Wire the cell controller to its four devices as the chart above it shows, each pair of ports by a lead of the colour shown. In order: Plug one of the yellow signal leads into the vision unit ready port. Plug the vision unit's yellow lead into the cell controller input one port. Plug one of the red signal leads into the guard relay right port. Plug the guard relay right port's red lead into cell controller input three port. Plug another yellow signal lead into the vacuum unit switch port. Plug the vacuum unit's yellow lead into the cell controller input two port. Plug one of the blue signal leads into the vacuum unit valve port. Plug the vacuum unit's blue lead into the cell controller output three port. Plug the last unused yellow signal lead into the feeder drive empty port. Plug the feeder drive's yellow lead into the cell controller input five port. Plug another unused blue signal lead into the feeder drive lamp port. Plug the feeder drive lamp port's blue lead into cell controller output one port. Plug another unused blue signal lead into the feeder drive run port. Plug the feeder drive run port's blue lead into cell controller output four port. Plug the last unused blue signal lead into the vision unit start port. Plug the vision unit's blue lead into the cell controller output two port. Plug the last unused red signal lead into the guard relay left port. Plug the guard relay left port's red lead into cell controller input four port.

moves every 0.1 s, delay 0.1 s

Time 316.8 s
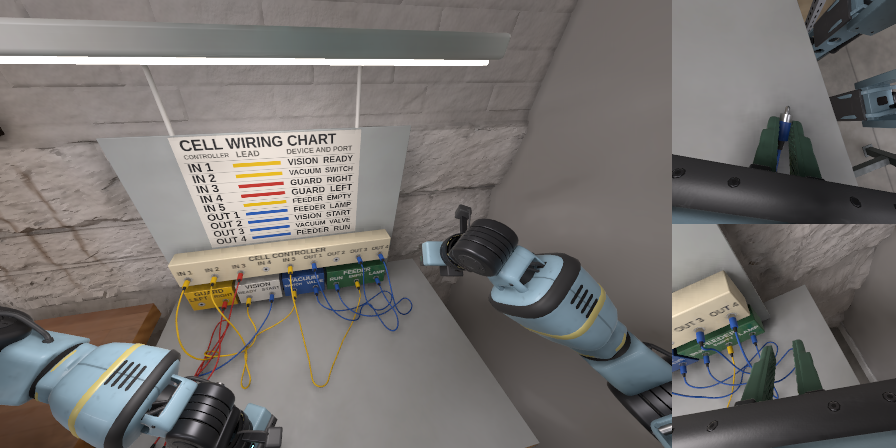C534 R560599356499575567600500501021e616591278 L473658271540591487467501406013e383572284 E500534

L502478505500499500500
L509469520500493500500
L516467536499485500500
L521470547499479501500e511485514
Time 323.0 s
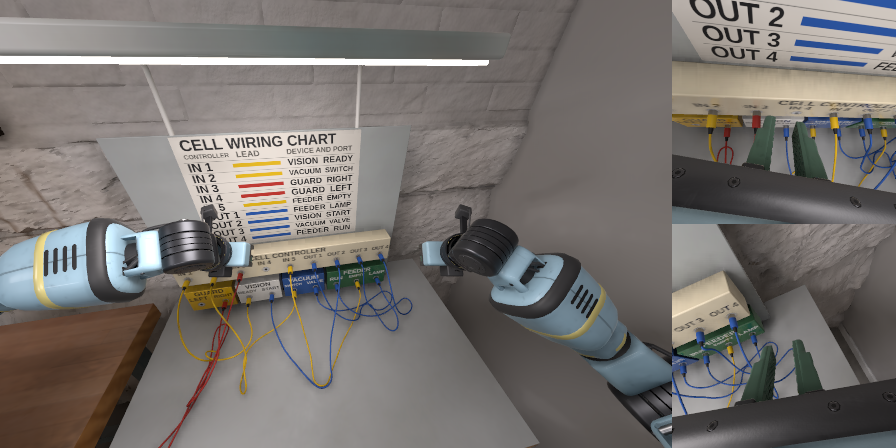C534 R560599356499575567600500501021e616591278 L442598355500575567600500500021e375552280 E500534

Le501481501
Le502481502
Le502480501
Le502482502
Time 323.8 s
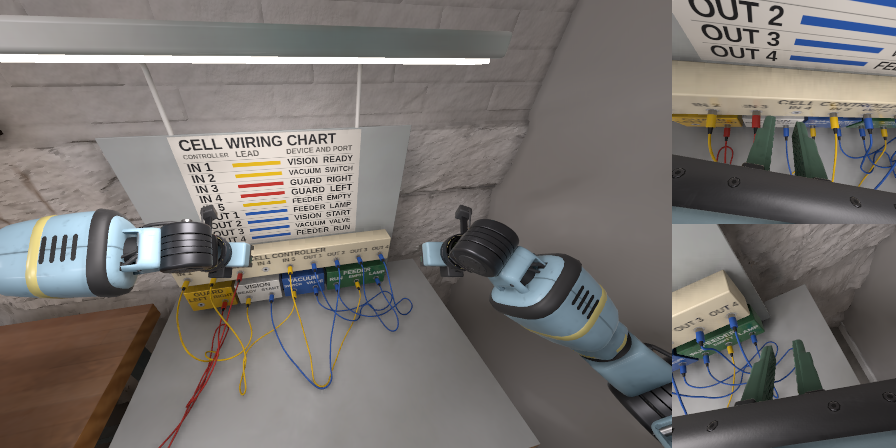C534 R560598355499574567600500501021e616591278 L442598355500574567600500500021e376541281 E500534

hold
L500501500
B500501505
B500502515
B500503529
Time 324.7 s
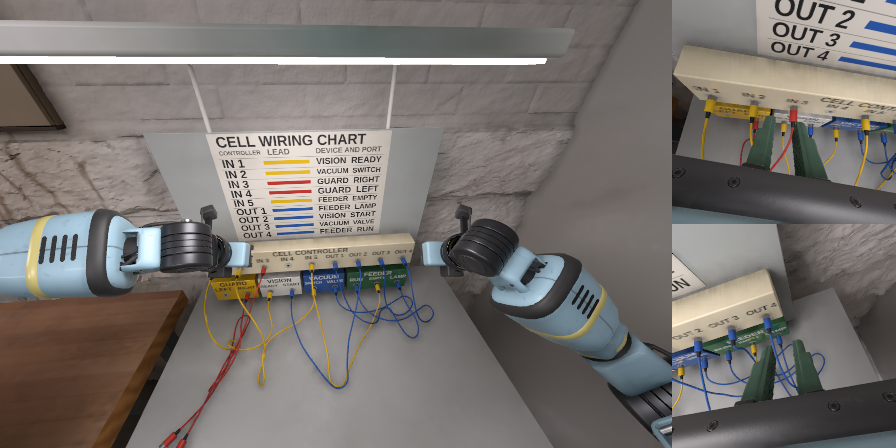C534 R560599355499575567600500501021e614591281 L442598355500575567600500500021e374542278 E500534

B500508573
B501508575
B501508573
B501508569
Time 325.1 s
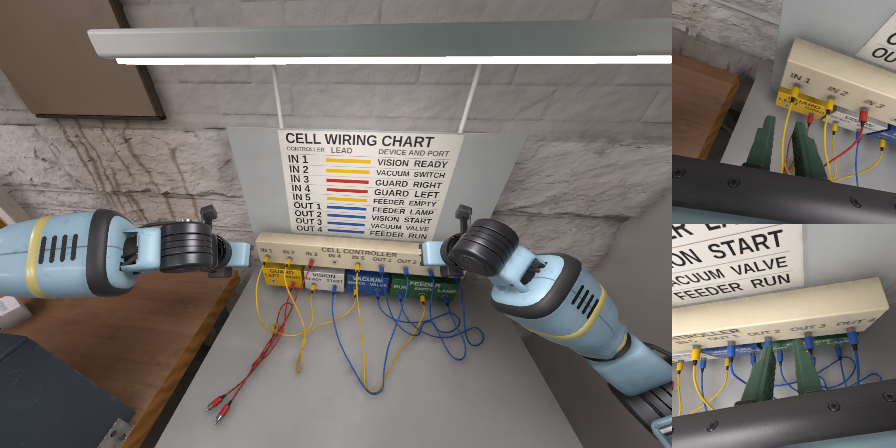C534 R560598355499575567600500501021e614591281 L442598355500574567600500500021e374542278 E500534

B501507563
B501506554
B500505543
B500504531
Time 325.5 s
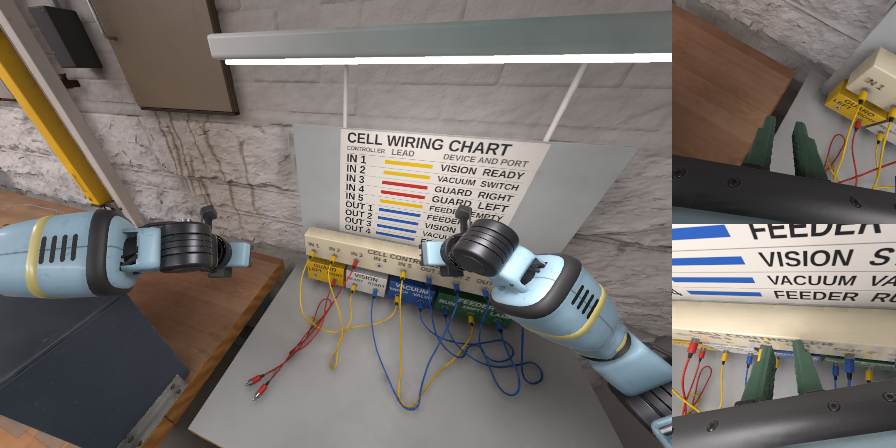C534 R560598355500575567600500501021e615591280 L442598355500574567600500500021e375542279 E500534

B500502517
hold
hold
hold
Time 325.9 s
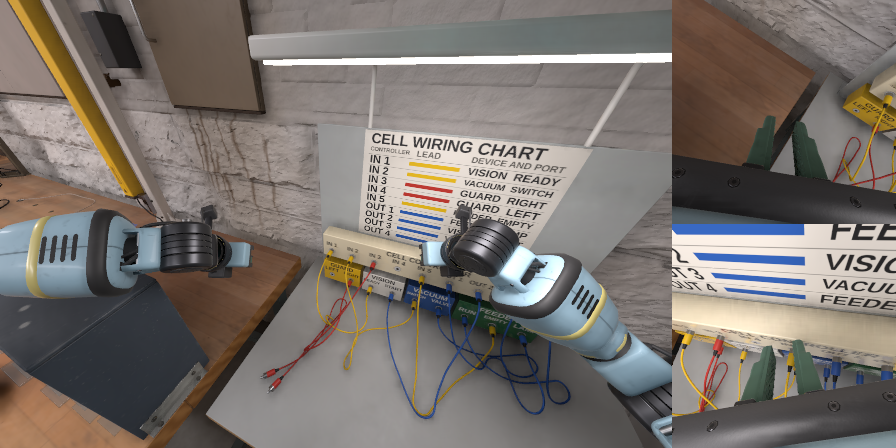C534 R560598355500575567600500501021e616591278 L442598355500575567600500500021e376542281 E500534

hold
hold
R488505496
R475512491500499500500
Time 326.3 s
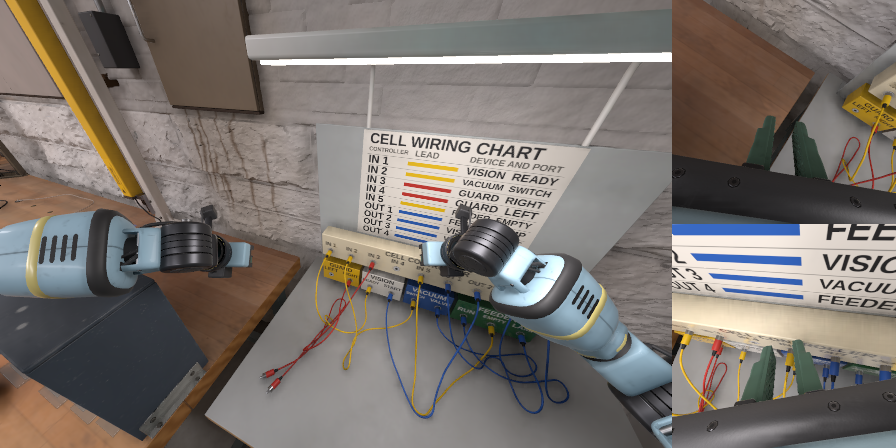C534 R560599355500574567600500501021e615592278 L442598355500575567600500500021e376542281 E500534

R459518485500492500500
R447521482500484500500
R445522481500478500500
R448522482501473500500
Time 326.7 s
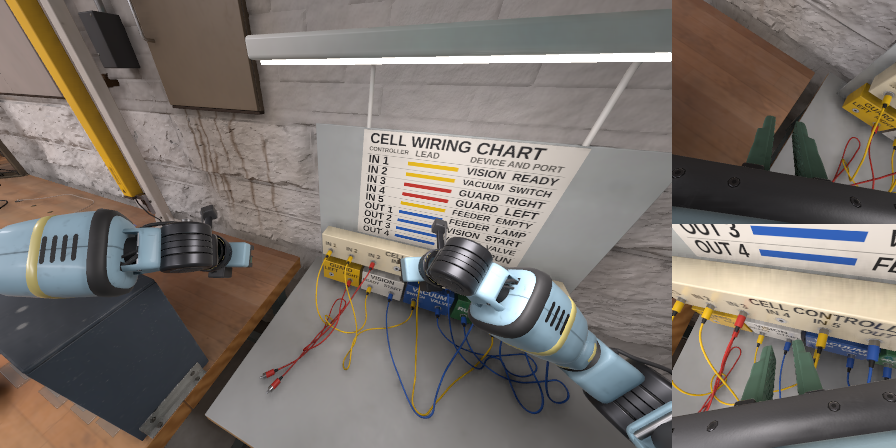C534 R541607348489575566599500517021e608599279 L442598355500575567600500500021e376542281 E500534

R453519483501470500500
R458517484500469500500
R463514486500469500500e503496502
R466513486500468501500
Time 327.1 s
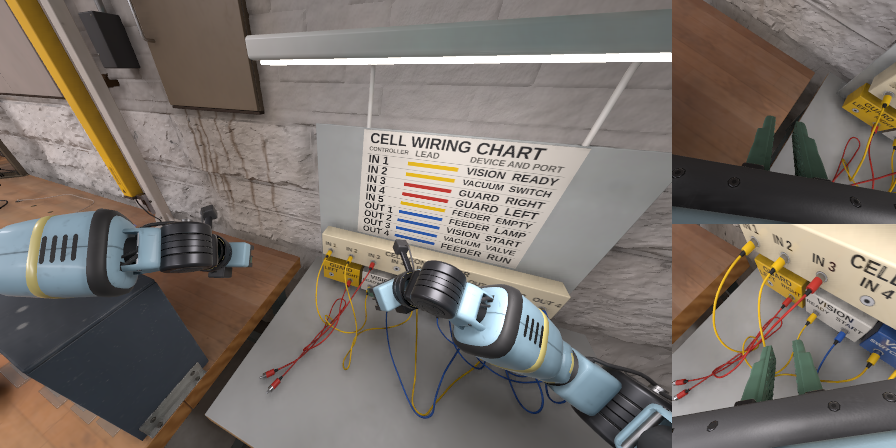C534 R521615341462575555582500557021e607600279 L442598355500575567600500500021e376542281 E500534

R469512487500468501500
R471511487501468501500
R472510487501468501500
R472511486500469500500
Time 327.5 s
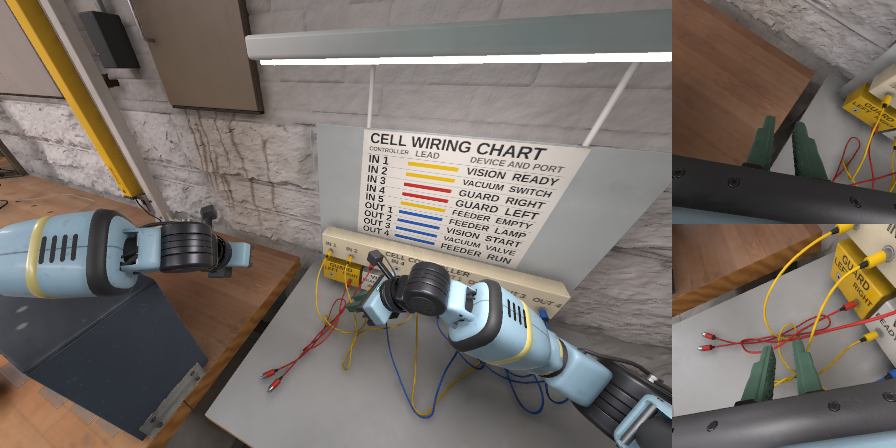C534 R508620334440574531546500589021e605597282 L442598355500575567600500500021e376542281 E500534

R473511486500469500500
R473511485500468500500
R473511485500468500500
R472512484500469500500
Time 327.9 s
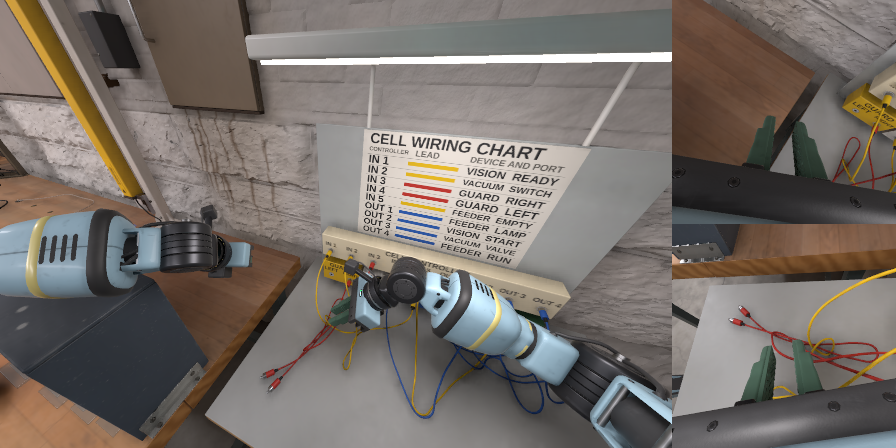C534 R496625328433574500501500600021e596596289 L442598355500575567600500500021e376542281 E500534

R471513483500469500500
R469515482500469500500
R465517481501469501500
R461520479500470500500
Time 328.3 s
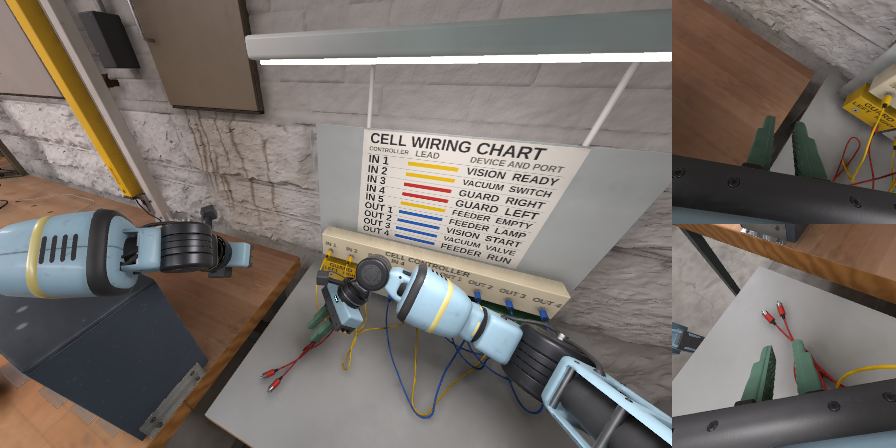C534 R483631321439573470456500590021e577596295 L442598355500575567600500500021e376542281 E500534

R459527479500473500500
R461534481501478500500
R476535487501486500500
R491529494501493500500
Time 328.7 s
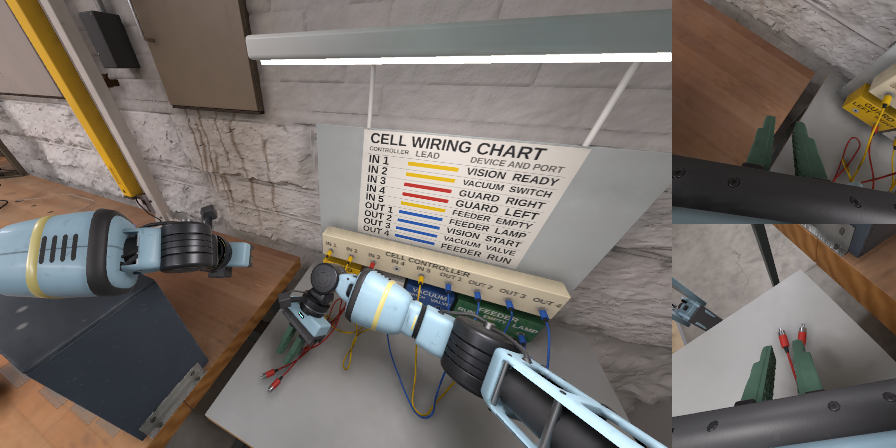C534 R467643312454573449426500567021e553596295 L442598355500575567600500500021e377542281 E500534

R500518499
hold
R501500501500500499500
hold
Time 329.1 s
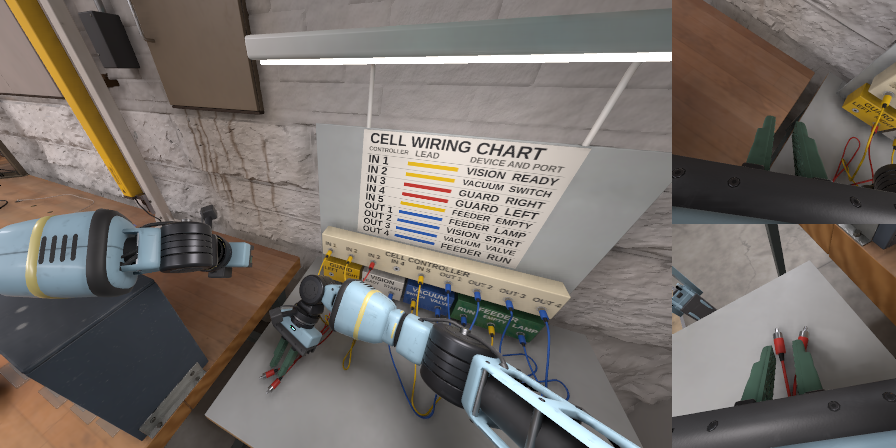C534 R466649312456573448423500564021e550597294 L442598355500575567600500500021e376542281 E500534

hold
R497509492
R495518484500499501500
R496520486
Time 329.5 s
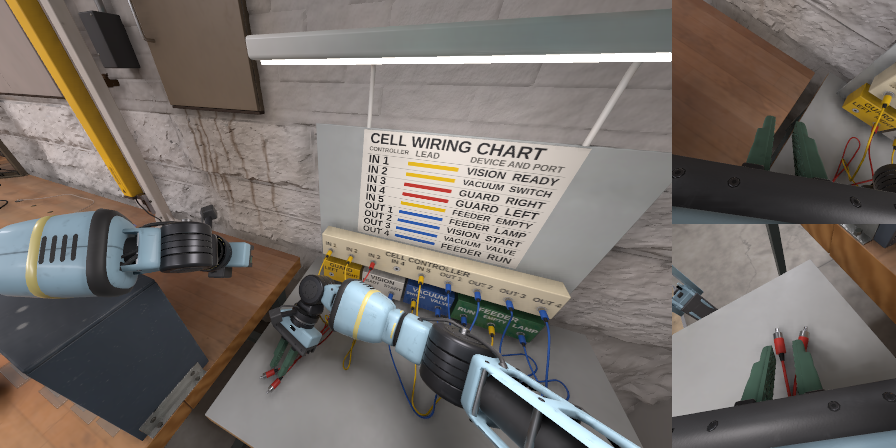C534 R465652309456573448423500564021e550599293 L442598355500575567600500500021e376542281 E500534

R498515494
R499508499
R500503500
hold
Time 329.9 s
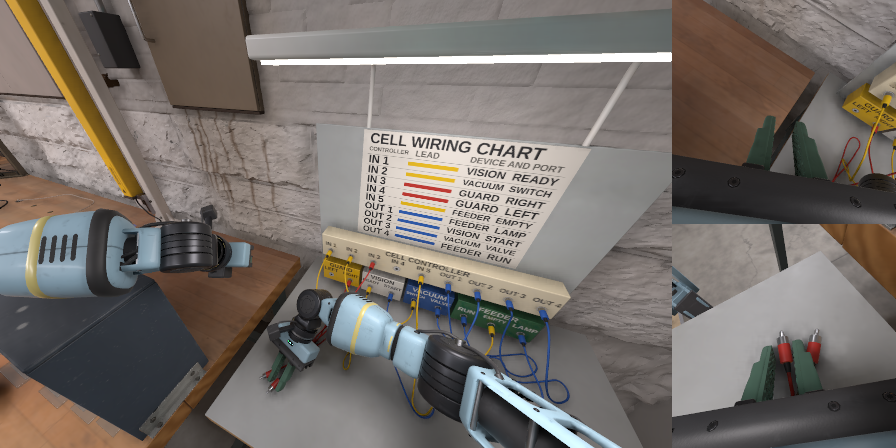C534 R464657307456573447423500563021e549601291 L442598355500575567600500500021e376542281 E500534

R500501500500500499479
hold
hold
hold
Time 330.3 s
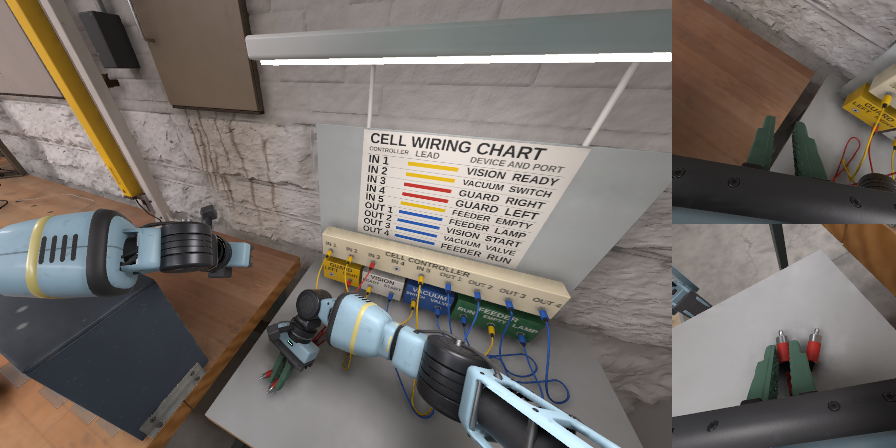C534 R464657307457573447423500563013e549600291 L442598355500575567600500500021e376542281 E500534

hold
hold
hold
hold
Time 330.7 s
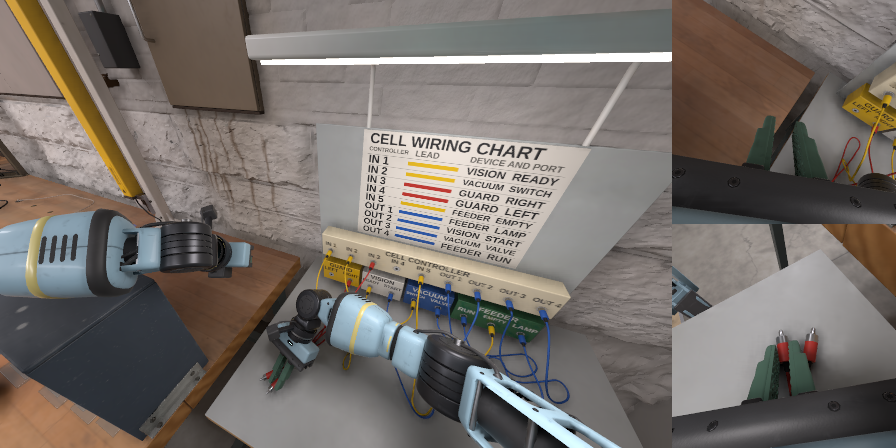C534 R464657307457573447423500563013e549600291 L442598355500575567600500500021e376542281 E500534

hold
R500489500
R500478503500502500500
R502466512500511500500e522492510
